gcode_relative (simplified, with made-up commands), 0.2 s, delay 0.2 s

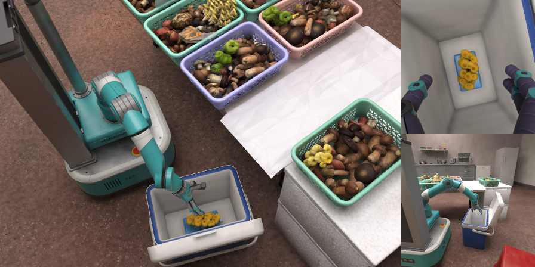R 229 -505 328, 40 -16 -90, -32 -95 2, 87, tips 0 -52 122, 10 50 123, -10 50 123. Camera 131 -1092 1773, 12 51 -85, 93 -37 -8

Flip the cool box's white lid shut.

G91 G1 X-4.0 Y-15.8 Z38.8 A-5.4 B3.1 C0.5 S87.9
